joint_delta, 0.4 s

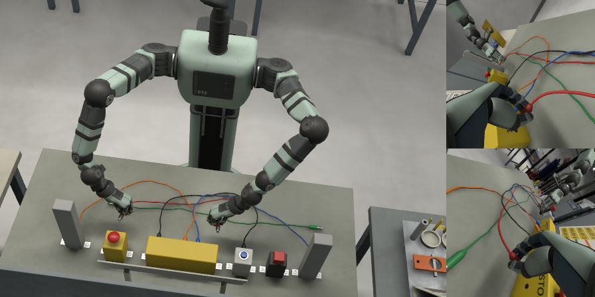R joints 113 24 -9 86 -42 -26 -97, 499 -259 79, 14 -1 -99, 6 100 0, 10, tips 13 28 105, 20 51 106, 6 50 105, -8 36 47. L joints 105 29 40 96 8 -13 -107, 499 78 88, 15 0 -99, -6 100 -1, 10, tips 13 -27 104, 19 -50 105, 5 -50 105, -8 -37 47. Torso joints 827. Base. Camera 1415 80 1740, -60 -1 -80, -11 99 7

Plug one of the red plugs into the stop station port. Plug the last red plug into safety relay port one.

R441502518436487479483490t499510497i500495499m499494498r500499501 L441460514436488483466490t502485495i499508497m500507497r500500500 B500500500
